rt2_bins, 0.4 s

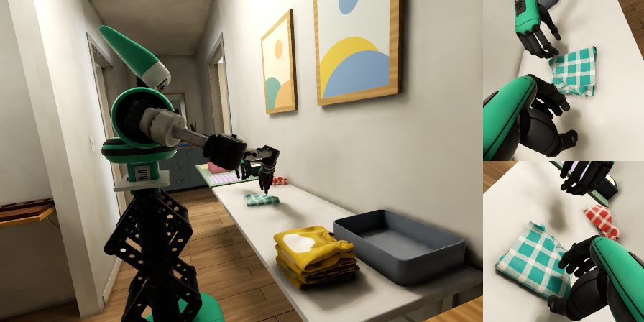R 498 -11 79, 2 3 -100, 16 99 4, 42, tips 15 18 124, 21 76 126, 4 76 125, -12 76 122, -28 78 109. L 448 209 107, 1 0 -100, -36 93 0, 30, tips 15 -24 124, 21 -69 125, 4 -69 125, -13 -70 121, -28 -71 109. Base. Camera 91 -1040 408, 28 95 -16, 95 -30 -9

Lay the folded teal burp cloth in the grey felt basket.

0 116 133 100 131 129 128 141 128 128 128 128 128 128 128 128 128 128 128 128 128 128 128 128 128 128 128 128 128 175 128 128 128 128 128 128 128 128 128 128 128 128 128 128 128 128 128 128
